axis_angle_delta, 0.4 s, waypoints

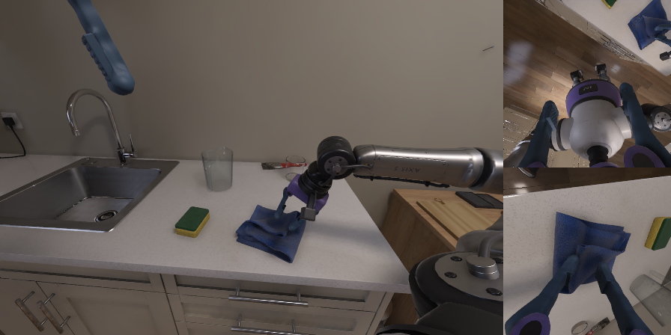R 364 -394 75, 38 14 -91, 86 31 41, 30. L 307 -32 416, 0 0 -100, 0 -100 0, 100. Camera 110 -59 421, 69 -58 -44, -64 -77 0

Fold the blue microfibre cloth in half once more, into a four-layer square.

right position: -0.2 0.1 -2.6; rotation: 0.05 -0.52 0.85 1.6
left position: 0.0 0.0 0.0
